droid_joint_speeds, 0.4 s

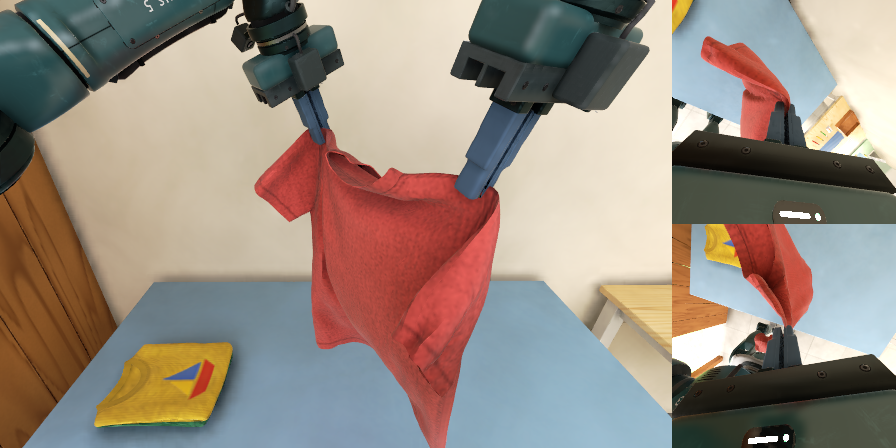R joints 131 41 -84 103 -56 98 -139, 369 -116 1351, 19 20 -96, 51 -86 -8, 2. L joints 116 11 -80 52 -77 92 -102, 583 24 1345, 28 -31 -91, 47 -78 41, 3. Torso joints 486. Base. Head 0 28. Camera 119 1 1442, 88 0 -47, 0 -100 0

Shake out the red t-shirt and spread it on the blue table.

[0.16, -0.26, 0.07, -0.16, 0.15, 0.06, 0.18, 1.00, 0.12, 0.23, 0.07, 0.20, 0.07, 0.15, 0.03, 1.00, 0.001, 0.000, 0.000, 0.002, 0.00, 0.00]
